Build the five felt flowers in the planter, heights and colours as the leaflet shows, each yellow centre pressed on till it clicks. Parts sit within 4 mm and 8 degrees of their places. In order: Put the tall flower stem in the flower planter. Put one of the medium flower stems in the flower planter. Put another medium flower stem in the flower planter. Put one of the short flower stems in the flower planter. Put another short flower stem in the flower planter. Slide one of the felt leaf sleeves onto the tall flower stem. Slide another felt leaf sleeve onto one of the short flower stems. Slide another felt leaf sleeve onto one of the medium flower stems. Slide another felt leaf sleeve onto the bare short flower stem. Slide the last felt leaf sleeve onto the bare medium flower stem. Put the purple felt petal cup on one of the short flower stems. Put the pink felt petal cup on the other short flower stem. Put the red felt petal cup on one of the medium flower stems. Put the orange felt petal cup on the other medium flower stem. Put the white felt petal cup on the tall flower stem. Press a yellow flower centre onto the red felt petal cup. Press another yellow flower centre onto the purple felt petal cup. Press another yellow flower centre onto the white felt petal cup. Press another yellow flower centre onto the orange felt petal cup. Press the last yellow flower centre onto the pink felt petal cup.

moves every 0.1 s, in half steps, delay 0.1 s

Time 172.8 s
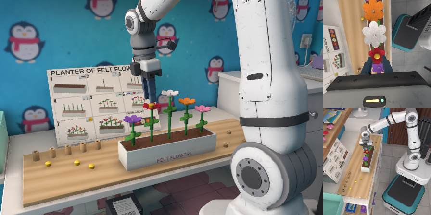C518 R495560449512599506545500410034e538466377

R402536466496500506500
R403546468497500508500
R405554467497500508500
R410564469497500508500
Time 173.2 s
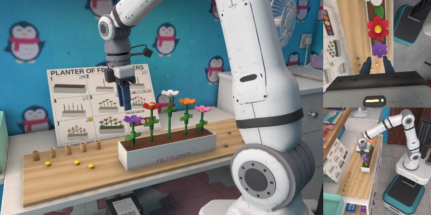C518 R475566443509599504545500410034e529469381

R418572472495500509500
R429582476497500508500
R442592479497500508500
R457596485497500508500
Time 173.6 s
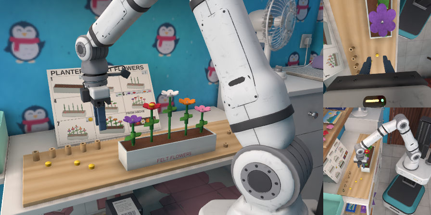C518 R458581437504600502545500410034e517474386

R472596491496500506500
R485578496
R495556498
R499528498
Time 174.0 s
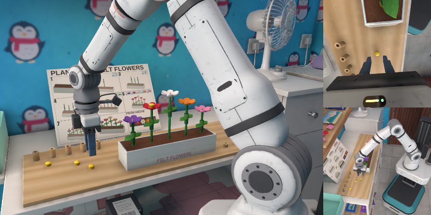C518 R451600435501600500545499410034e507481391

R502510499
hold
hold
R500516500
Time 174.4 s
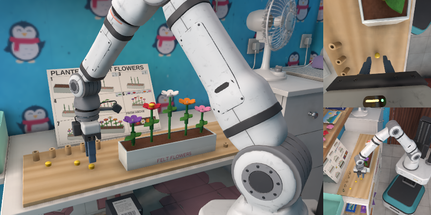C518 R451603434501600500545500410034e506483393

R502532499
R502536499
R500526500
R500514500
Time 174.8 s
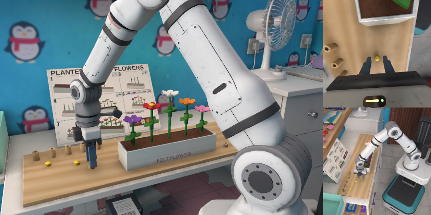C518 R452608434501600500545500410034e504485394

hold
hold
R500498500501500502466
R500500500
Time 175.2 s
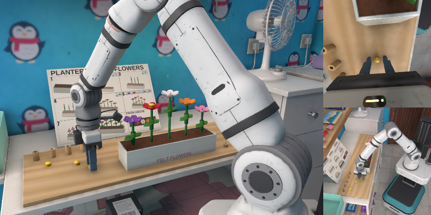C518 R452610434501600500545500410034e503486395

hold
hold
hold
hold
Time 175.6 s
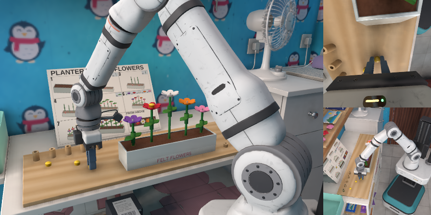C518 R452610434500600500545500411017e503485395

hold
hold
R500480500
R500458500
R505430502
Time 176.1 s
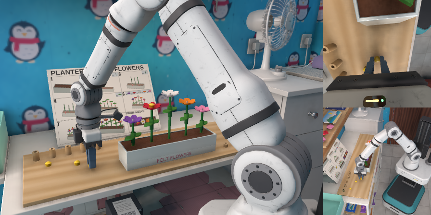C518 R452608434500600500545500410017e503485394

R511412504
R521398508
R532398512
R546404518
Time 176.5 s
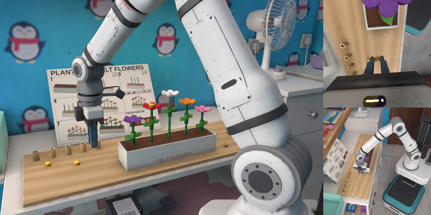C518 R455590435500600501545501410017e512478389

R558414521499500498500
R572424526
R582436528
R585448531
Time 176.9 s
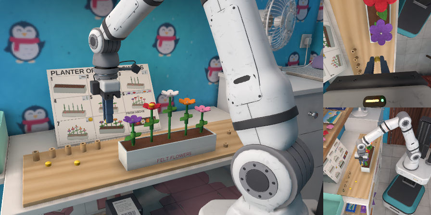C518 R467573440500600500545500410017e524471383

R581462531
R562486524
R540508514
R519512507
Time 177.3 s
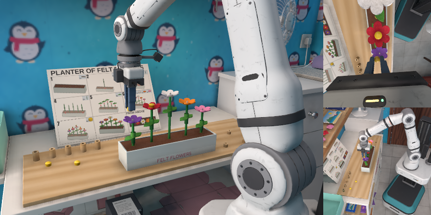C518 R482567445500600500544500410017e534468380

R505506502
hold
hold
R498510492
R499518483
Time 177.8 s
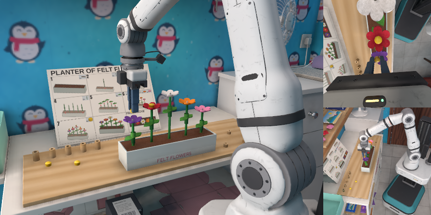C518 R483568446500600500545500410017e534468381

R498518486
R499514494
R500512500
R500510500
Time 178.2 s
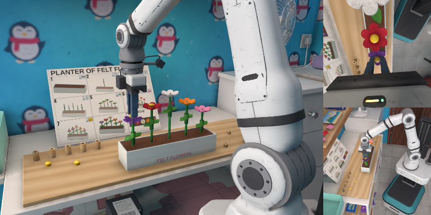C518 R483571443500600500545500410017e534468380

R500510500
R500510500
R500508500
hold
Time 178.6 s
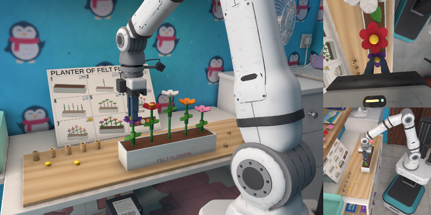C518 R483574443500600500545500410017e533468381

hold
R500506500
R500510500
R500514500
R500518500
hold
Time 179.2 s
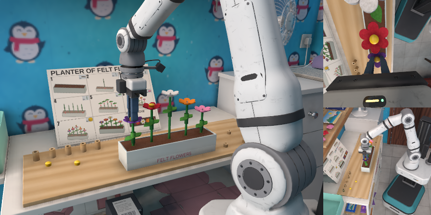C518 R483574443500600500545500410017e533468381

hold
R500508500
R502500499
R500494500
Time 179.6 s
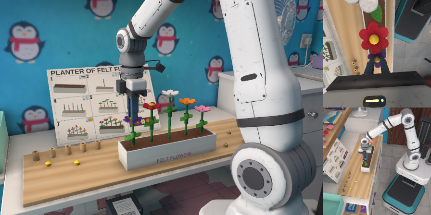C518 R483574443500600500545500410017e533468382

R500490500
R500490500
hold
hold
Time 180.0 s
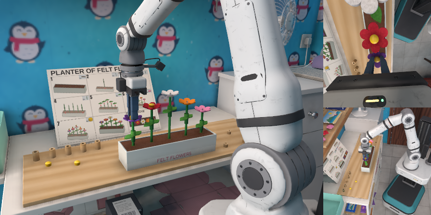C518 R483573443500600500545500410017e533468381

hold
R500504500
R500510500
hold
R500504500
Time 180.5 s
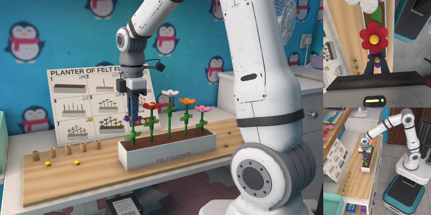C518 R483574443500600500545500410017e533468381

hold
hold
R500500500500500500510
R500500500500500500506
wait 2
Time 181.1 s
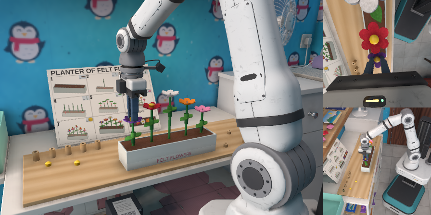C518 R483574443500600500545500410023e533468381

hold
hold
hold
hold
R497480499500500500511
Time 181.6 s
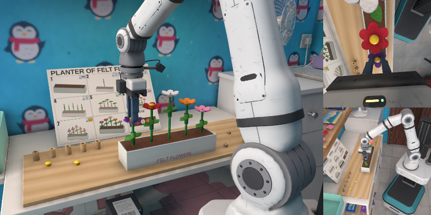C518 R483574443500600500545500410023e533468381

R488464499
R456470496
R421496493
R399522492
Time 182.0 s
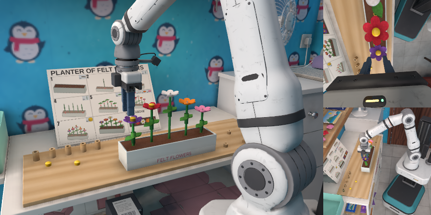C518 R478569443500600500544500410034e533468380

R396538491
R400550489
R403558490
R410568491
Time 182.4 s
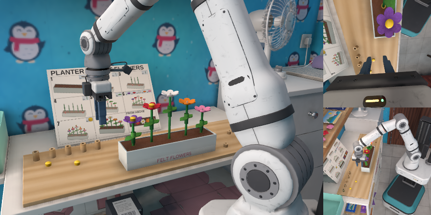C518 R457577441501600500545500410034e519474387

R420576493
R436586495
R452588496
R472576497
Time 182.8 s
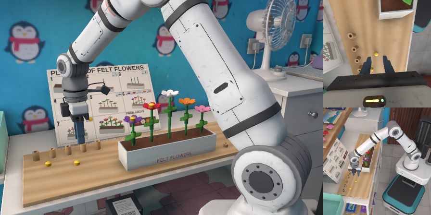C518 R441593440501600500545500410034e505483393

R488556499
R498530501
hold
hold
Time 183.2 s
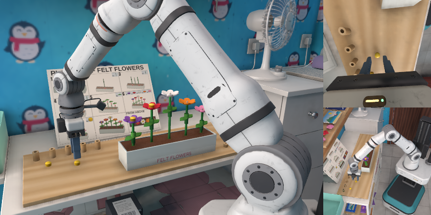C518 R439603440500600500545500410034e498489396

R502498499
R502502499
R502516499
R502532499
R500534500
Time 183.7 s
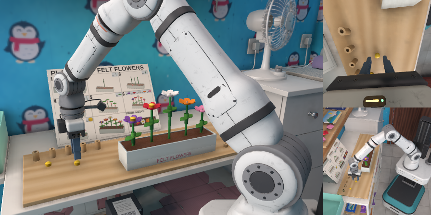C518 R439604440500600500545500410034e498490396

R500526500
R500514500
hold
hold
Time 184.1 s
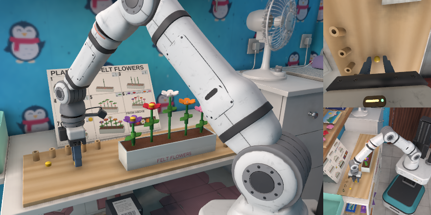C518 R439610440500600500545500410034e496492398

R500498500500500500466
hold
hold
hold
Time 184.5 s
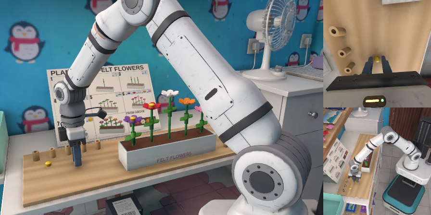C518 R439610440500600500545500410020e496492398

hold
hold
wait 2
R500478500
R503454501
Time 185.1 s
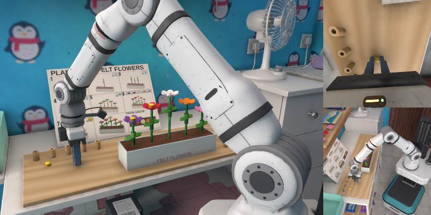C518 R439610440500600500545500410017e496492398

R512424503
R526406508
R543398511
R556400516
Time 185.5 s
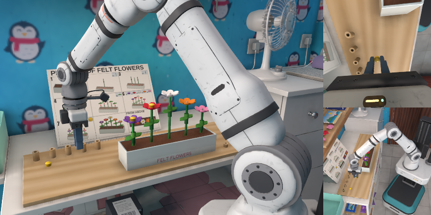C518 R442594441500600500544500410017e502486394

R569408521
R579416523
R588426523
R591432526
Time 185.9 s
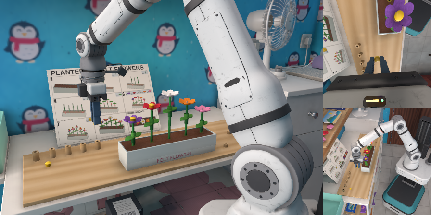C518 R457575445500600500544500410017e516476389

R596438526
R599442527
R599444529
R602448530
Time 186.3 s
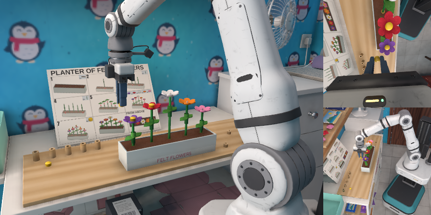C518 R477563450500600500545500410017e530470384

R602450530
R604452529
R601458528
R596466526
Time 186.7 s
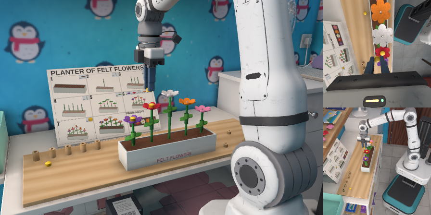C518 R498553456500600500544500410017e540466379

R575484523
R551502514
R523508507
R508504503
